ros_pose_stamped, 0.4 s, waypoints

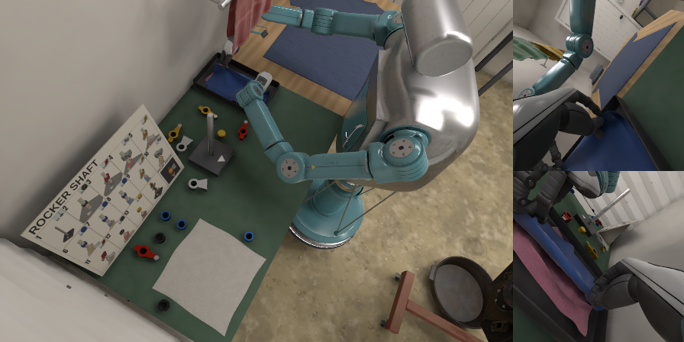R 641 -202 58, 24 10 -97, 28 94 17, 0, tips 16 47 123, 21 60 125, 5 42 123. L 478 -129 53, 10 -40 -91, 26 89 -36, 0, tips 16 -57 119, 20 -70 124, 5 -37 120. Base. Camera 435 698 1012, -1 -44 -90, -97 -20 11
right_pose: {position: {x: 0.6410, y: -0.2024, z: 0.0584}, orientation: {x: 0.152, y: 0.980, z: 0.067, w: 0.114}}
right_gripper: {position: 0.0000}
right_thumb: {thumb_x: 0.0161, thumb_y: 0.0467, thumb_z: 0.1233}
right_index: {index_x: 0.0209, index_y: 0.0599, index_z: 0.1247}
right_middle: {middle_x: 0.0051, middle_y: 0.0417, middle_z: 0.1229}
left_pose: {position: {x: 0.4778, y: -0.1293, z: 0.0526}, orientation: {x: 0.121, y: 0.970, z: -0.195, w: 0.074}}
left_gripper: {position: 0.0000}
left_thumb: {thumb_x: 0.0164, thumb_y: -0.0567, thumb_z: 0.1195}
left_index: {index_x: 0.0204, index_y: -0.0698, index_z: 0.1244}
left_middle: {middle_x: 0.0052, middle_y: -0.0372, middle_z: 0.1198}
base: {forward: 0.0000, left: 0.0000, turn_left: 0.000}

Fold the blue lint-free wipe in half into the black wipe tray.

right_pose: {position: {x: 0.6370, y: -0.2154, z: 0.0413}, orientation: {x: 0.145, y: 0.984, z: 0.003, w: 0.104}}
right_gripper: {position: 0.0005}
right_thumb: {thumb_x: 0.0189, thumb_y: 0.0743, thumb_z: 0.1083}
right_index: {index_x: 0.0200, index_y: 0.0414, index_z: 0.1174}
right_middle: {middle_x: 0.0051, middle_y: 0.0357, middle_z: 0.1193}
left_pose: {position: {x: 0.4724, y: -0.1484, z: 0.0322}, orientation: {x: 0.118, y: 0.967, z: -0.214, w: 0.071}}
left_gripper: {position: 0.0001}
left_thumb: {thumb_x: 0.0189, thumb_y: -0.0735, thumb_z: 0.1087}
left_index: {index_x: 0.0200, index_y: -0.0546, index_z: 0.1202}
left_middle: {middle_x: 0.0051, middle_y: -0.0357, middle_z: 0.1189}
